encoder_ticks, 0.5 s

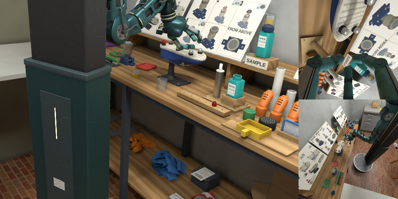R joints 13 -3 125 -7 -106 19, 457 -151 227, 68 -49 -54, 45 -30 84, 22, tips 0 -19 152, 17 10 152, -17 10 152. Torso joints 830. Base. Camera -790 -641 504, 81 44 -38, 50 -86 6
2198,2014,3471,1966,841,2262,22,0,-19,152,17,10,152,-17,10,152,830,0,0,2048

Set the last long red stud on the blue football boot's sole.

2513,1988,3510,1871,919,1453,22,0,-19,153,17,10,152,-16,9,152,830,0,0,2048
